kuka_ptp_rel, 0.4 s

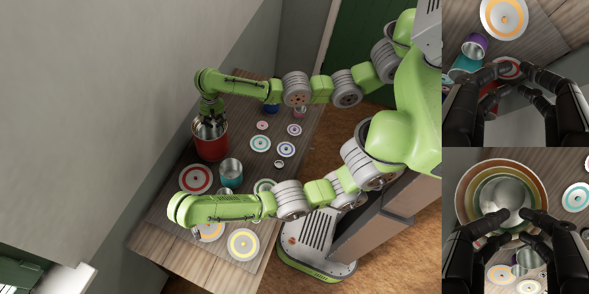R joints -26 44 38 27 49 -140 -132, 621 49 224, 4 -7 -100, -86 -52 0, 10, tips 18 -14 146, 18 13 147, -18 12 146, -18 -13 146. L joints 38 6 78 34 140 153 -49, 521 421 245, 25 -28 -93, 75 67 0, 8, tips 18 12 146, 18 -12 147, -18 -11 146, -18 11 146. Torso joints 780. Base. Camera 231 668 1167, 28 -46 -84, -90 -43 -6

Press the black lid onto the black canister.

R: PTP_REL {A1 0.81, A2 -15.21, A3 20.10, A4 -2.62, A5 13.62, A6 -2.91, A7 16.19}
R: GRIP(10.6)
R: SET_thumb({thumb_x 0.0, thumb_y 1.0, thumb_z 0.5})
R: SET_index({index_x 0.0, index_y -1.0, index_z -0.1})
R: SET_middle({middle_x 0.0, middle_y -0.9, middle_z 0.1})
R: SET_ring({ring_x 0.0, ring_y 0.9, ring_z 0.0})
L: PTP_REL {A1 0.00, A2 0.11, A3 -0.11, A4 -0.04, A5 0.03, A6 -0.04, A7 0.03}
L: GRIP(8.3)
